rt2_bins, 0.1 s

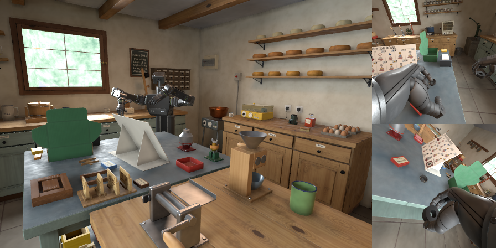R 614 -142 162, 0 0 -100, 93 37 0, 33, tips 13 16 104, 20 61 105, 5 61 105, -9 36 47, -18 35 42. L 618 140 282, -15 -57 -81, -97 26 0, 25, tips 13 -13 90, 14 -66 91, 5 -37 62, -8 -34 55, -18 -33 50. Base. Camera 2297 865 491, -95 -24 -20, -25 97 2

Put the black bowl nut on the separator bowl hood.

0 128 128 128 128 128 128 199 128 128 128 128 128 128 128 128 128 128 128 128 128 128 128 128 128 128 128 128 128 175 128 128 128 128 128 128 128 128 128 128 128 128 128 128 128 114 145 123
